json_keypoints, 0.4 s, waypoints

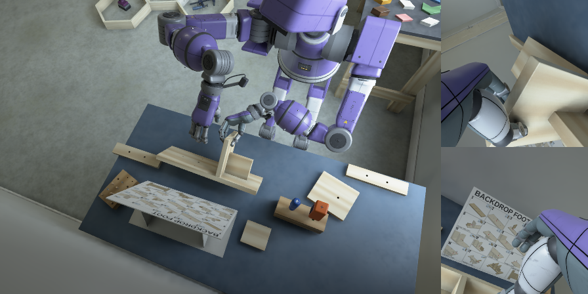R 501 -209 389, 4 0 -100, 99 -13 4, 70, tips 15 4 124, 21 89 125, 4 89 125, -12 90 122. L 431 -186 171, 97 0 -25, 3 99 13, 13, tips 17 -31 124, 20 -60 125, 4 -58 125, -13 -56 122. Base. Camera 862 37 1194, -36 -22 -91, -37 93 -8
{"right": {"points": [496.2, -209.1, 508.9, 456.0, -203.2, 387.3, 545.2, -214.6, 390.6], "thumb": [15.0, 4.3, 124.4], "index": [20.8, 89.2, 125.3], "middle": [4.0, 89.3, 125.2], "ring": [-12.4, 89.8, 121.5]}, "left": {"points": [314.5, -186.6, 201.2, 431.1, -169.9, 173.0, 430.1, -202.2, 169.0], "thumb": [16.6, -31.4, 124.0], "index": [20.1, -59.7, 125.2], "middle": [4.3, -58.4, 125.1], "ring": [-13.1, -56.1, 122.3]}, "base": [0.0, 0.0, 0.000]}

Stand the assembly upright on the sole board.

{"right": {"points": [496.6, -209.1, 508.9, 456.4, -203.2, 387.3, 545.5, -214.6, 390.6], "thumb": [15.2, 4.4, 124.0], "index": [20.9, 89.5, 125.2], "middle": [4.0, 89.9, 125.1], "ring": [-12.4, 89.6, 121.5]}, "left": {"points": [390.5, -185.6, 242.5, 492.3, -174.8, 179.1, 491.0, -195.0, 176.9], "thumb": [18.6, -66.3, 108.1], "index": [20.3, -39.4, 116.4], "middle": [4.7, -47.9, 120.0], "ring": [-11.7, -49.8, 119.3]}, "base": [0.1, 0.1, 0.000]}
